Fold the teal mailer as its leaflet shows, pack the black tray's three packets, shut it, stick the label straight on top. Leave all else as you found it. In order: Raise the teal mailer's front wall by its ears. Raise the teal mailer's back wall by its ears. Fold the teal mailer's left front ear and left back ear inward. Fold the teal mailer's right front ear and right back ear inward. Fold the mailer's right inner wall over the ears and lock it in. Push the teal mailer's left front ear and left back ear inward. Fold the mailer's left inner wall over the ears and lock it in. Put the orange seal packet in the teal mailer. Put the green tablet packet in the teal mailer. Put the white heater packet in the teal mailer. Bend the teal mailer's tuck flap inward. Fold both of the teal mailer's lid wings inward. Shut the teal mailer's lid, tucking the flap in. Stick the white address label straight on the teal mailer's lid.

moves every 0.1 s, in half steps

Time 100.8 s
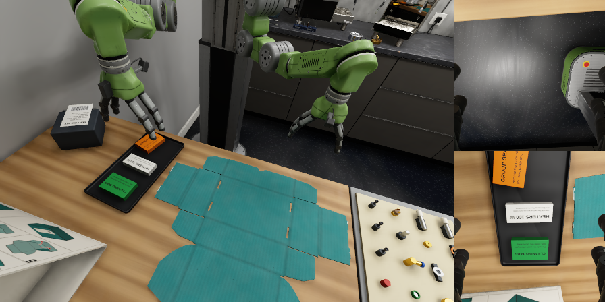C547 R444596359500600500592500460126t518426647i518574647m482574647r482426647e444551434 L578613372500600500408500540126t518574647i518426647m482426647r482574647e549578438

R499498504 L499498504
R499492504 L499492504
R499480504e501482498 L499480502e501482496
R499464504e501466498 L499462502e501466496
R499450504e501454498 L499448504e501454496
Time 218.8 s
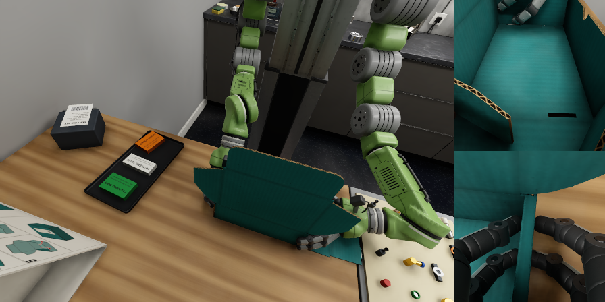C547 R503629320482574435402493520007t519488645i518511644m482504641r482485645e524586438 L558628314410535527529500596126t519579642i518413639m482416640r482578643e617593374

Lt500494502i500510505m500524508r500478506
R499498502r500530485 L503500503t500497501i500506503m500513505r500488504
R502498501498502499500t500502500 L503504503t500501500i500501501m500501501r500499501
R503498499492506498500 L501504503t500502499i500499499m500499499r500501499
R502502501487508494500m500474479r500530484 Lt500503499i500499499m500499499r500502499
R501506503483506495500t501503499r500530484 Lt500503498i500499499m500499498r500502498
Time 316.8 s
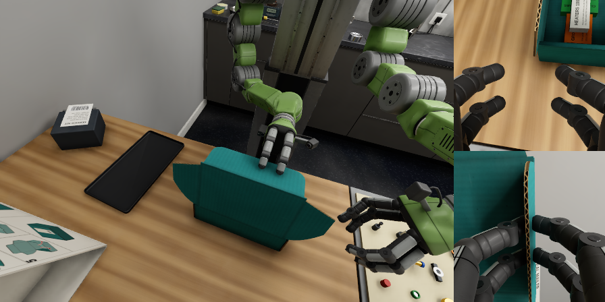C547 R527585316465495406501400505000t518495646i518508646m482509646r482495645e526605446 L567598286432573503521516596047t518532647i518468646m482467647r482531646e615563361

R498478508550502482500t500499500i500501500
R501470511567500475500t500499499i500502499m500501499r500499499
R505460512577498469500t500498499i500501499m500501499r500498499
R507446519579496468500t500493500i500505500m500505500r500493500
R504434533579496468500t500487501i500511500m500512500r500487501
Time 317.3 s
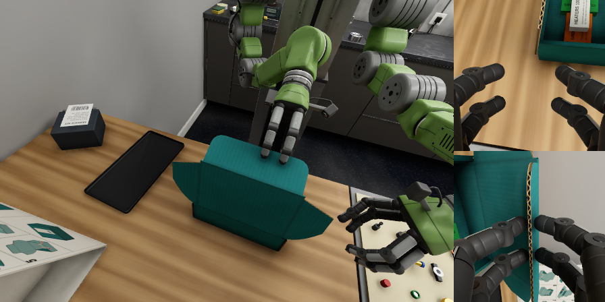C547 R528577319472560425478420444009t518489646i518514646m482514646r482490645e531590428 L567598286432573503521516596047t518532647i518468646m482467647r482531646e615563361

R484432545571498468500t500484501i500515500m500515500r500483501
R436454558551496465500i500512500m500511500r500487501e463414451
R392482565530496463500i500506501m500505501e436462491
R369504564516498461500e427490513
R365518557510498461500t500499500i500499500e426500517
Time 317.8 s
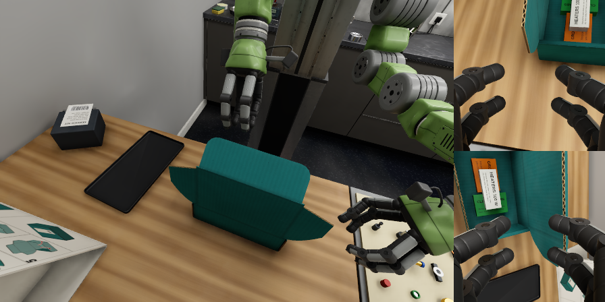C547 R507570335500586448461452421035t518475646i518526647m482526647r482475646e521572419 L567597286432573503521516596047t518532647i518468646m482467647r482531646e615562361

R367536543507496463500i500499500m500499500e427504511
R372546529506494462500
R375556520506492462500
R377560510504492461500
R387566488504492461500
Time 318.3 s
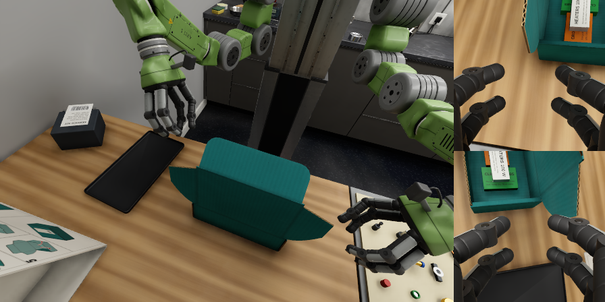C547 R474584340534582454453472416035t518475646i518526647m482526647r482475646e501570420 L567598286432573503521516596047t518532647i518468646m482467647r482531646e615562361

R404570458504494461500
R435570419502494465500
R466558408502496473500
R490532438500498487500
hold
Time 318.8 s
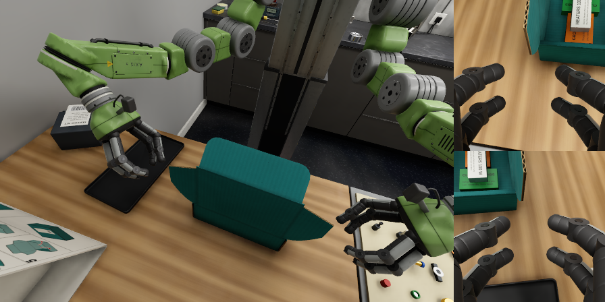C547 R461598324555572458453486413035t518475646i518526647m482526647r482475646e481565405 L566598286432573503521515596047t518532647i518468646m482467647r482531646e615562361

hold
hold
hold
hold
R501502496
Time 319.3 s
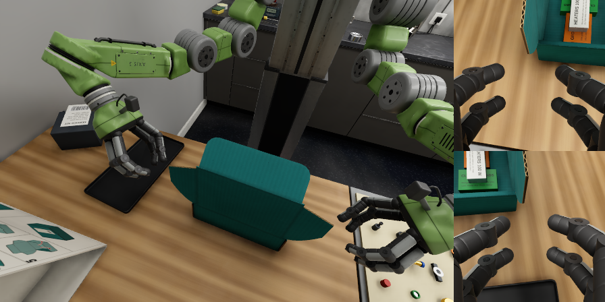C547 R462597324554572457452484413035t518475646i518526647m482526647r482475646e482565405 L567598286432573503521516596047t518532647i518468646m482467647r482531646e615562361

R503502497
hold
hold
hold
R515504500t500501500i500499500m500499500r500501500 L489506503500496500500t500498500i500501501m500501500
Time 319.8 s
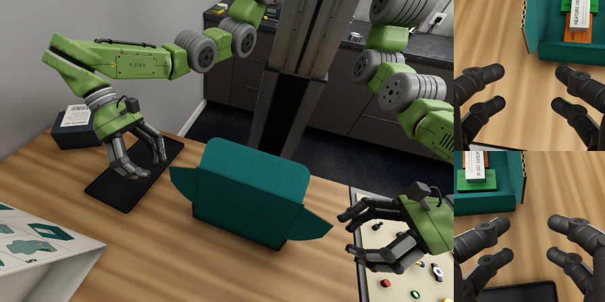C547 R463598323554572457452484413035t518475646i518526647m482526647r482475646e482566405 L566598286432573503521516596047t518532647i518468646m482467647r482531646e615562361

R526510496502500501500t500505500i500495500m500495500r500504500 L474512502500494500500t500494500i500504501m500505500r500496501
R536506490 L464510510500494500500i500505500
R542500486t500505500i500495500m500495500r500504500 L460502515t500494500i500506500m500505500r500496501
R539498489t500505500i500495500m500495500r500504500 L466498515t500494500i500506500m500505500r500495500
R531498493t500505500i500495500m500495500r500504500 L473496513t500494500i500505500m500505500r500494500
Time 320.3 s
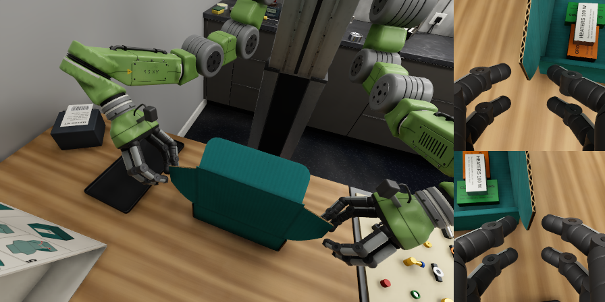C547 R472599320554573458452485413021t518482646i518519647m482519647r482480646e487568405 L557599288432574501518515597032t518523647i518475647m482474647r482526647e611565364

R520496496t500505500i500495500m500495500r500504500 L482496509t500494500i500506500m500505500r500494500
Rt500505500i500495500m500495500r500504500 L492498506t500494500i500506500m500505500r500494500
R504498501t500505500i500495500m500495500r500504500 Lt500494500i500506500m500505500r500494500
Rt500505500i500495500m500495500r500504500 L501500503t500494500i500506500m500505500r500494500
Rt500505500i500495500m500494500r500504500 Lt500494500i500506500m500505500r500494500
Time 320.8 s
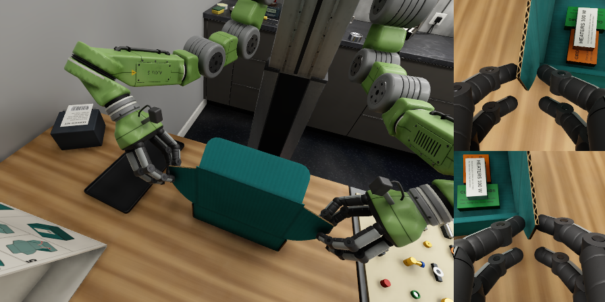C547 R474599320554573458452485413008t518489646i518513647m482513647r482485646e488569405 L555599289432573501518516597016t518514647i518483647m482480647r482518647e610565364

Rt500505500i500495500m500494500r500504500 Lt500494500i500506500m500505500r500494500
R504498508499510502500t500505500i500495500m500494500r500505500e510516509 Lt500494500i500506500m500505500r500494500
R508498513501520503500t500504500i500497500m500495500r500505500 L503498505500496500500t500494500i500506500m500505500r500494500
R514498515501526504500t500499500i500500499r500505500 L508496509499484497500t500495500i500506500m500505500r500494500
R519496514503532505500r500505500 L510494514500472494500i500502500m500505500r500494500
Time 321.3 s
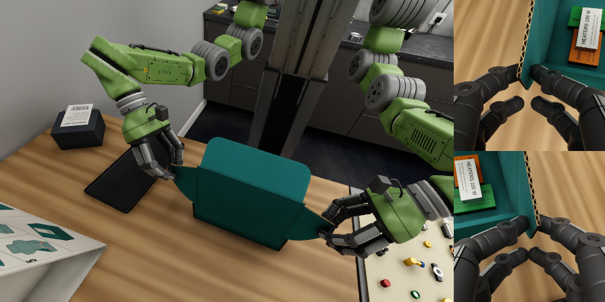C547 R475599321547574452443485420001t518494647i518510648m482506647r482491647e492573409 L556599289433574497513516598001t518507647i518490648m482487647r482510647e610567367

R526494517511538499500t500505498i500491497m500493497r500506498 L512494523509462492500t500499499i500501499m500505500r500494499
R534494519519544493500t500516493i500478490m500479489r500518490 L509496530517454493500m500505500
R540496519524552489500t500523487i500467481m500468479r500529481e540512525 L502498534523448493500m500506500
R545498518524556484500t501524485i500463476m500466476r500532478e541512523 L497498537527444494500t500493497i500512495m500508496r500492496e493506542
R549498511521556479500t501523486e537510522 L492498533529444501500t500485493i500525488m500520489r500479489e495510536
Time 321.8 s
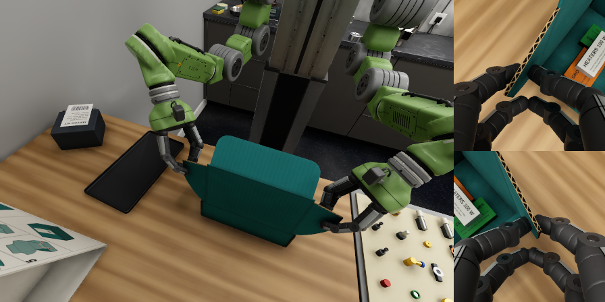C547 R483598325530580448413500450000t517496646i518509647m482504646r482494646e504578417 L557599296443580482471500596001t518505646i518488648m482493647r482505647e610569380

R553500506518554474500t501522487e534504519 L486500531531446508500t500478488i500537478m500530480r500468479e496516528
R554500500513550471500 L480500529529450513500t501480488i500540475m500532479r500467477e497518524
R554500496508548469500i500464477 L475502526528452519500i500540474e498520527
R552502489502548467500e515504511 L473502521524452522500i500539476m500531479e500524527
R550504486497548468500t500524485i500466479e529516528 L471504518522452524500i500538476
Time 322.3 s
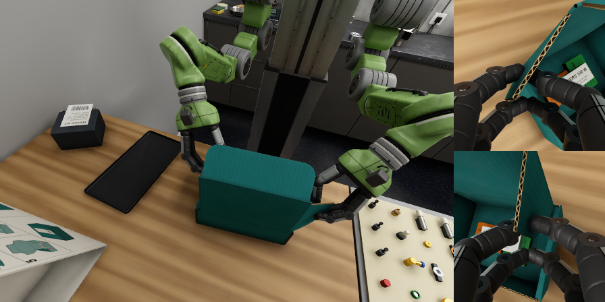C547 R496598324524578442405530501000t519494647i518508646m482504646r482494646e512580423 L553598303442577474430470565000t517502645i518488647m482494646r482503646e610574388

R549510490496542478500 L474512517513456519500
R545518497497532489500 L482518517505466510500
R535526509498516493500 L491528522503482505500
R526534518 L501538525
R518542522501490496500 L507548525502508501500
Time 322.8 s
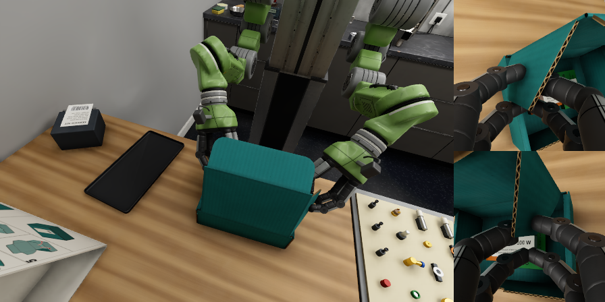C547 R503602327515574435409537521000t519494647i518509646m482504646r482494646e519585433 L551601308443573463421463548000t516504646i518490646m482494646r482503646e612579398

R514548523501482496500 L512556521503514499500t502477486i500536478
R507550519501480496500 L514560515504516499500
R502542513501480496500 L513556510506516500500
R505538510 L510554509
L506548508
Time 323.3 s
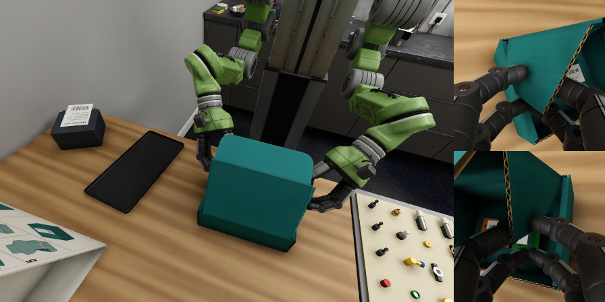C547 R503606331522572434408537511000t520494647i518509646m482504646r482494646e520587437 L554605311439572466426464557000t518507647i518491645m482494646r482503646e614582402

R510534503507494498500
hold
L502538507509504497500i500533480r500469478
R508524502505496497500 L501522504505502497500t500481489i500525487m500522487r500478486
R505516504 L501506504503500499500t500496496i500507497m500505496r500497496
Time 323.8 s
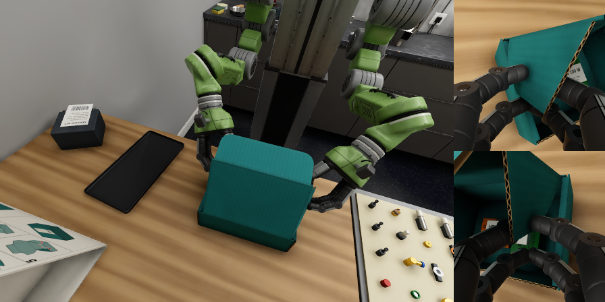C547 R503606331521572434408537511000t521494647i518509646m482504646r482494646e520587437 L554605311440572466426465557000t519507647i518492645m482494646r482503646e614582402

R505512504504496499500 L503500509506500495500t500507499i500494501m500492500r500511500
R505510504503498499500 L503498516509500490500t500509500i500492502m500491501r500512501
L503498518t500509500i500490502
R503510503 L505500516t500504500i500492501
L505500512i500497500
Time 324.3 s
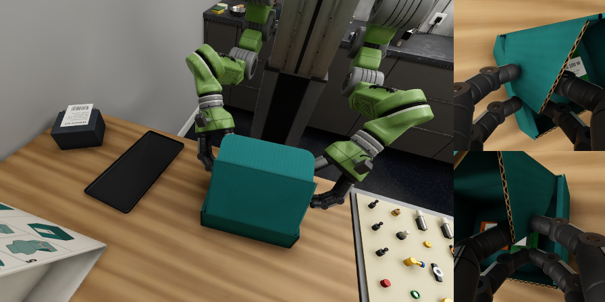C547 R503606331521573435408537512000t520495647i518508646m482504646r482494646e520587438 L555605314443576468424466555018t518517646i518483647m482485646r482515646e614581404

Lt500499500i500501500m500499500
hold
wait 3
L501500503i500501500
hold
L501500503
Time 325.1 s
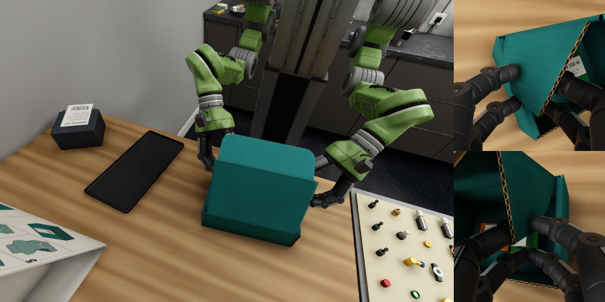C547 R504606331521573435408537511000t520494647i518508646m482504646r482494646e520587438 L555605315443576468424466555017t518516646i518484647m482484646r482516646e614581404

hold
hold
L503498509499496497500
R499508502 L506498514499492496500
R500502500505494497500 L505496516499492497500i500502499
R500494500507490498500 L502494513499496502500
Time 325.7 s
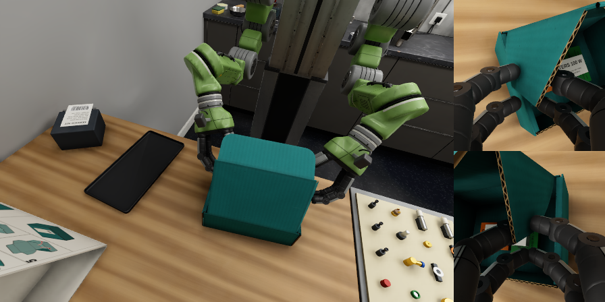C547 R504606331523574437408537510000t520495647i518508646m482504646r482494646e519586437 L557605317446577465421468552017t518516646i518483647m482484646r482516646e615581407

R499490497505490497500 L496492507501496503500
R498490493 L491490503503494505500
R498490493501494498500 L482490503502490507500
R501492496500494500500 L475494505504486508500
L473496506502482507500i500504499
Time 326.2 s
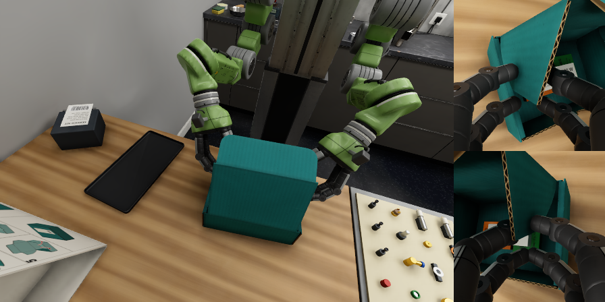C547 R503603329526575439407537506000t520494647i518508646m482504646r482494646e517584433 L553603317446575462418462544018t518516646i518482647m482484646r482516646e615581409

Ri499465478 L475496507499480502500
L484498505500486500500i500505499
Le497518497
Ri499465478 Li500505499
Ri499465478 Li500505499
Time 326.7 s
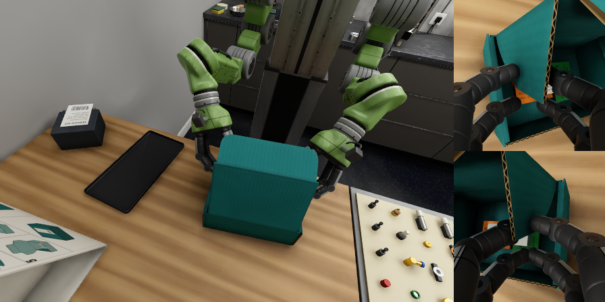C547 R503603329526575439407537506000t520494647i518508646m482504646r482494646e517584432 L550603318449575458415462536017t518516646i518483647m482484646r482516646e615582410

Ri499465478
R501500503i498465478
Ri498465478
Ri498465478
Ri498465478
Ri498465478 Lt500496500i500501500m500505500r500495500
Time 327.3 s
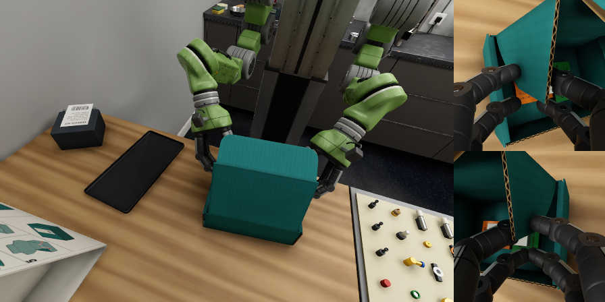C547 R503603329526575439407537506000t520495647i518508646m482504646r482494646e517584432 L550603318448575458415462537016t518516646i518484647m482484646r482516646e615582409

Ri498465478
Ri498465478 Lt500496500i500501500
R504500501499498497500i498465478 Lt500496500i500501499m500505500r500495500
Ri498465478 Lt500496500m500505500r500495500
R501500503i498465478 Lt500496500i500502499m500505500r500495500
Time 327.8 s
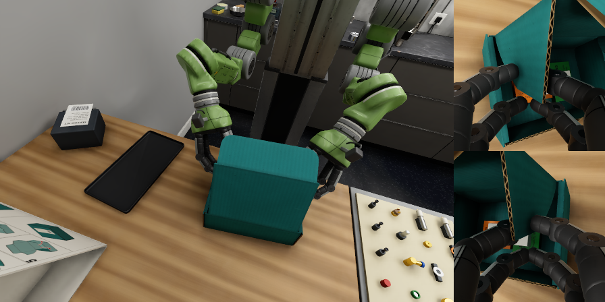C547 R503603329527575439408538506000t520494647i518508646m482504646r482494646e517584432 L550603318448575458415462537011t519510646i518483647m482491647r482509647e615582409

Ri498465478 Lt500496500i500501500m500505500r500495500
Ri498465478 Lt500496500
Ri498465478 L501498503t500498499i500505498m500505498r500495498
Ri498465478 L505498504t500497497i500510496m500509495r500491495
Ri498465478 Lt500496498i500512496m500510495r500490495
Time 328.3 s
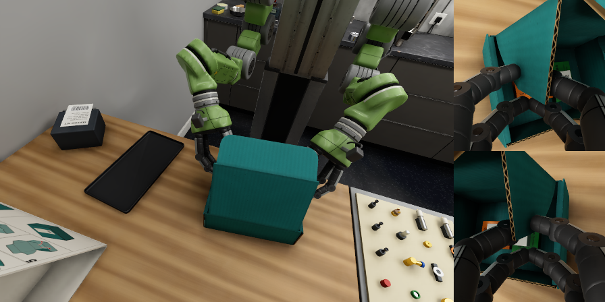C547 R503603329527575439408538506000t520495647i518508646m482504646r482494646e517584432 L550603318449575458415462537003t519504645i518485645m482494646r482506646e615582410

Ri497465478 L504500501t500496499
R502498501498498499500i497465478 L503500499t500496499m500511496r500489496
R501496498498494499500i497465478 L501500496498498499500t500495498i500509497m500512495r500488495
R501496496i497465478 L499500489498500499500t500494497i500511496m500513494r500487494
R502498492500502500500i497465478 L500500481500504500500t500494497i500513496m500515493r500485493
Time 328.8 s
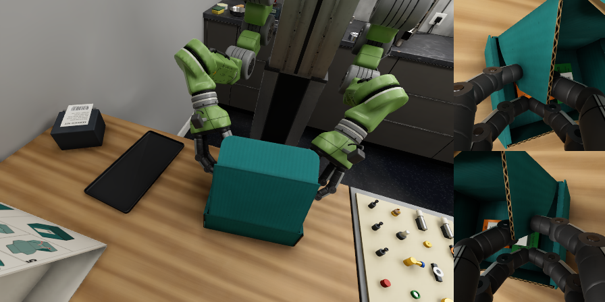C547 R503603329528575440407538504000t520494647i518508646m482504646r482494646e517584431 L551603316449575457415463537001t519503645i518486646m482494647r482506647e614582409

R505502491498506499500i497465478 L501502477499508502500t500493497i500514495m500516492r500484492
R507506492498508499500i497465478 L501506477499510502500t500492496i500515494m500517491r500483491
R508510494498506499500i497465478 L502508482500510500500t500491495i500516493m500518490r500482490
R508516500i497465478 L504512489500510500500t500490495i500517493m500520490r500480490
R505520506t500524485i497465478 L505516497500510500500i500518492m500521489r500479489
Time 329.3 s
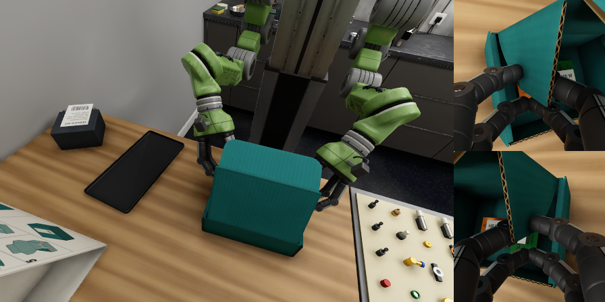C547 R504605327524575438407537509000t519494647i518508646m482504646r482494646e518585432 L551606311445574462419462544000t518503645i518487646m482495646r482505646e613582403

R501524509501494498500i497465478 L509518505500510500500t500489494i500519491m500522488r500478488
R499526510501490498500i497465478 L512520508500510500500t500488493i500520491m500523487r500477487
R496526511501488498500i497466478 L513522506500510500500t500487492i500521490m500524486r500476486
R498522508i497466478 L511518504500508500500t500486492i500522489m500525485r500475485
R499516504i496466478 Lt500484491i500523489m500526484r500474484
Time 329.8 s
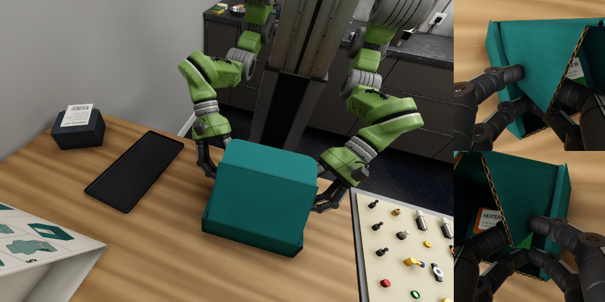C547 R503609329527574438407537503000t520493647i518507646m482504646r482494646e518586434 L554609313442574465422463551000t518504645i518488645m482495646r482505646e614583404

Ri496467479 Li500523489m500527484r500473484
R500506500503498497500i496467479 L502504501502500501500t501482490i500524488m500528483r500472483
R500506500i496467479 Lt501481489i500525487m500529482r500471482
Ri496467479 Li500526486m500530480r500470480
R502508501t500514493i498482491m500482490r500517491 L501506503t500480488i500527486m500531480r500469480
R501510503t500501500i500499500m500499500r500501500 L501508503t500479487i500528485m500532479r500468479
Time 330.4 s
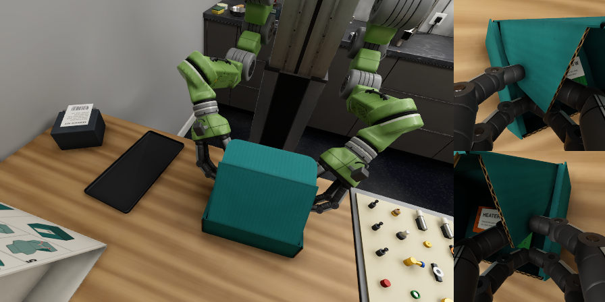C547 R503610329528574439407537502000t520493647i518507645m482504646r482494646e518586434 L554609313442574465422463551000t518504645i518488645m482495646r482505646e614583405

R501512503t500499500i500501500m500501500r500499500 L503510505t500478487i500530484m500533478r500467478
Rt500499500i500502500m500501500r500499500 L503512505
R503508503503498499500t500499499i500503500m500501499r500499499
R503506509507498498500t500498499i500503500m500502499r500498499
R505506518511500497500t499491499i500510501m500510500r500492500
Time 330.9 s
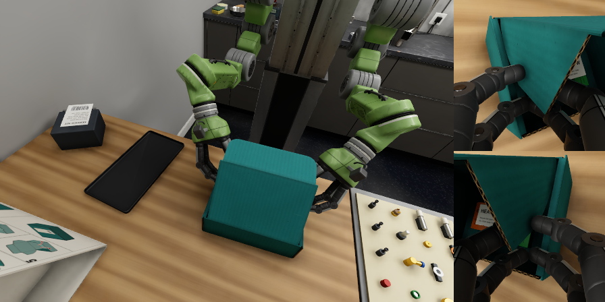C547 R504612331529575441408538503004t520490647i518510645m482506646r482491646e518587434 L554610313442574465422463551000t518504645i518489645m482495646r482505646e614584405

R506506527516500497500t499487500i500517501m500515500r500486501
R504504533518500495500t499484500i500522500m500519500r500482501 Lt501478486i499529484m500533477r500467477
R498504533520500496500t499487500i500515500m500523501r500485500
R484506533516500497500i500507500m500523501
R466502527511500497500i500500501m500509501
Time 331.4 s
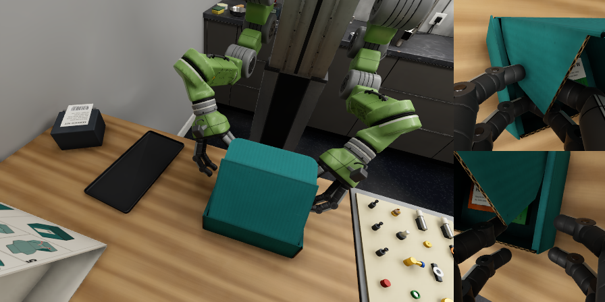C547 R504613338532581452409540508043t518472647i518531646m482527646r482473646e517583434 L554610313442574465422463551000t518504645i518489645m482495646r482505646e615584405

R450498526507500498500m500501500r500498500
R434488523i500499500m500496500
R441482513495484511500m500497500
R468474496484458531500
R490470486475440547500
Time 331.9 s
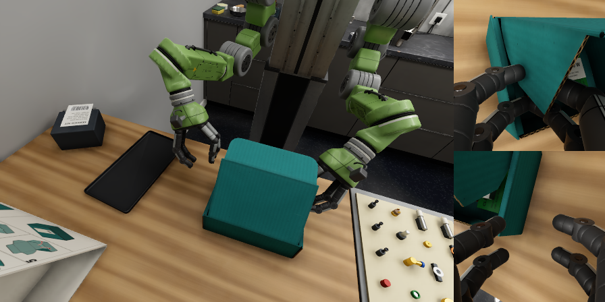C547 R490610342531583455406533495044t518470647i518530647m482530646r482470646e513581431 L554610313442574465422463551000t518504645i518489645m482495646r482505646e615584405

R497468484471434552500
R498468485471432552500
R497468484472432550500
R497468484472432550500 Li499529484
R495468484472432550500 Li499529484
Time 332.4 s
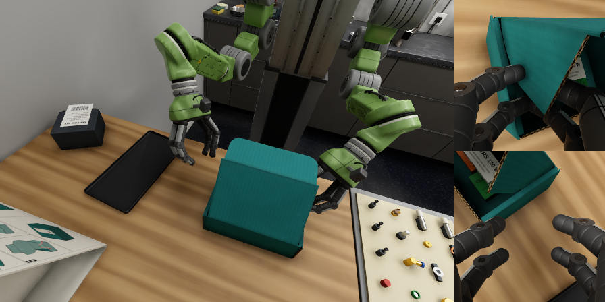C547 R488602338521583449424481437044t518470647i518530646m482530646r482470646e512583428 L554610313442574465422463551000t518504645i518489645m482495646r482505646e615584405

R498450480477440547500 Lt501477485i499529484
R502416473486452540500 Li499529484
R516392467496468532500 Li499529484e499508496
R535386461507484525500e491434428 Li499529484
R566410458514494521500e513438424 Li499529484
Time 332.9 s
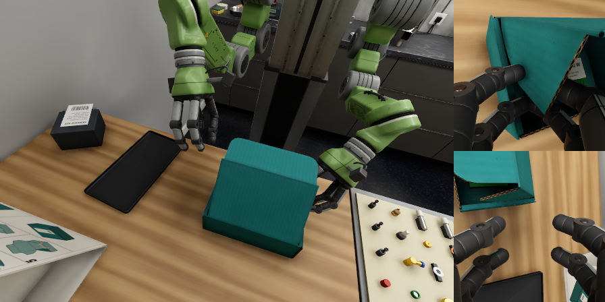C547 R491580330513585449464456418044t518470647i518530646m482530646r482470646e509574417 L554610313442574465422463551000t518504645i518489645m482495646r482505646e614585405

R600446456519498520500 Li499529484
R621480460521498521500 Li499529484
R632498468521498521500 Li499529484
R633506476519498519500 Li499529484
R633514483519498514500 Li499529484
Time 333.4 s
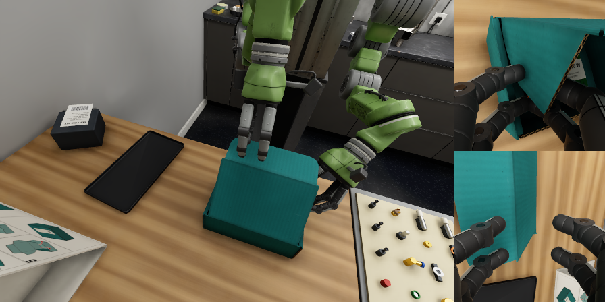C547 R521574320497594466474466410044t518470647i518530646m482530646r482470646e524562403 L554610313442574465422463551000t519504645i518489645m482495646r482505646e615584405

R602522488516498509500 Li499528484
R550532495513500504500 Li499528484
R510536501 Li499528484
R496534507503500497500 Li499528484
R497526510e495510515 Li499528485e499502497
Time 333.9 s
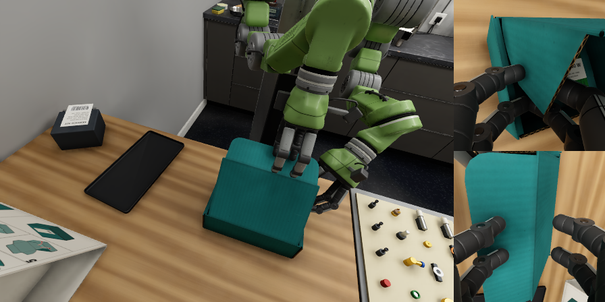C547 R534582319493597476475475407044t518471647i518530646m482530646r482470646e531561400 L554610313442574465422463551000t518504645i518489645m482495646r482505646e615584405

R499520510 Li499528485
R502514507 Li499528485
Li499528485
Rt501498500 Li499528485
Li499528485
Rt501497501r500499501 Li499528485
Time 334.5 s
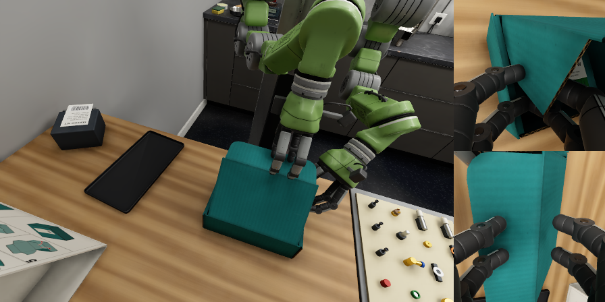C547 R535585320494597476475475406043t519471646i518530646m482530646r482470646e531561402 L554611313442574465422463551000t518504645i518489645m482495646r482505646e615584406

L499502502503502503500t500488494i499515494m500518491r500482491
L500502500505506506500t500499500i500501500m500501500r500499500
L503500499506510508500t500501500i500499500m500499500r500501500
L503498499507512513500t500501499i500498500m500499499r500501499
L504498501507510511500t500502499i500498500m500499499r500501499
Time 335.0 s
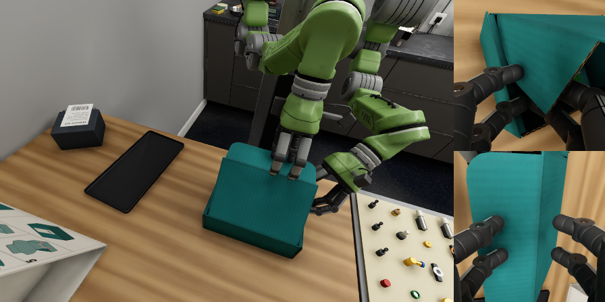C547 R535585320494597476475475406045t519469647i518530646m482530646r482469647e531562402 L555611313435570472429456555004t518507646i518487645m482493647r482507647e615584404

Rt499499500r500501500 L505498506507506504500t500502499i500497500m500498499r500502499
L507500517511502499500t500510500i500490501m500490500r500510500
Rt500501500 L511504531520500498500t500516500i500486501m500486500r500514500
L516506536523498494500t500515501i500489501
L518510537522494490500t500507501i500496501m500490501
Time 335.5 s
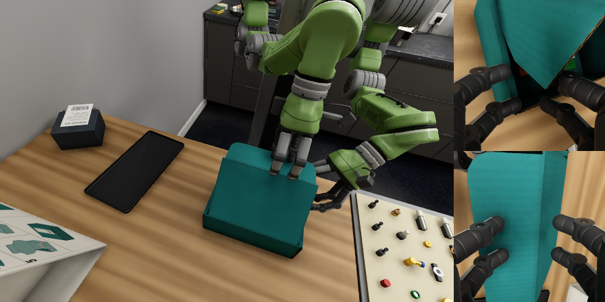C547 R535585320494597476475475406045t519470647i518530646m482530646r482470647e531562402 L558612319436575482428450548033t518523646i518474646m482484645r482520646e615582403

Rt500501499 L525514533519492485500t500500501i500501501m500491502e501500504
L537514524514492481500i500503500m500491502e501506503
R499500502 L553504506505494483500i500504499m500495501e503504499
L567490487500498487500m500500501e507496492
R499500504 L567486454500502494500i500502500m500502500
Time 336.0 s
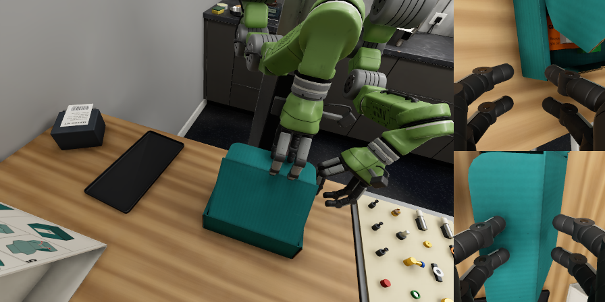C547 R535585320494597476475475406044t519470646i518530646m482530646r482471647e531562402 L571613320447583485420456541028t518522647i518477646m482476647r482522646e616582404

R500502506r500499500 L554484408506504502500
R501506504500502500500 L523492377510504507500
R501508503500504500500r500498500 L486502370510504507500
R501506504500504500500 L459512376508504507500
R501504509r500497500 L445514389505502506500
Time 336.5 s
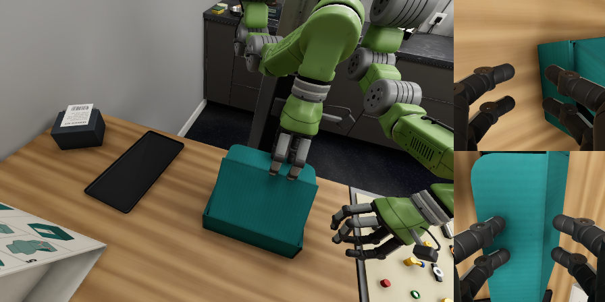C547 R535587321493597476473475407044t519470646i518530646m482530646r482472646e531563403 L571614289441581496425447540028t518522647i518478647m482478647r482522646e615572372

R501504511500502500500 L432518403503500505500
R501504511500504500500r500496501 L412524425503500505500
R500504508 L395530453501500504500
R500506508498504499500e501500498 L383536499499500502500e443506480
R500506508 L389534533
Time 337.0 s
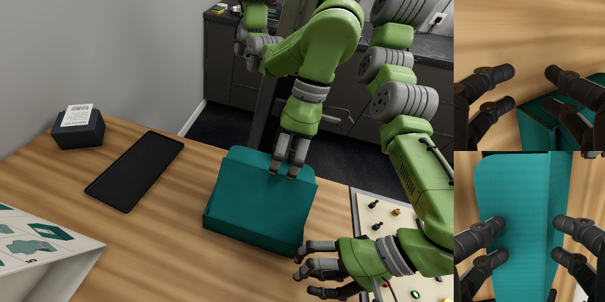C547 R535588322492597476471475408044t519471646i518530646m482530646r482470646e531563405 L549620276439579500427443539028t518522647i518478647m482478647r482522646e604564351

Rr500497501 L431522533
hold
hold
hold
R497504495504500499500 L495500509498498499500t500504500i500496500m500497500r500504500
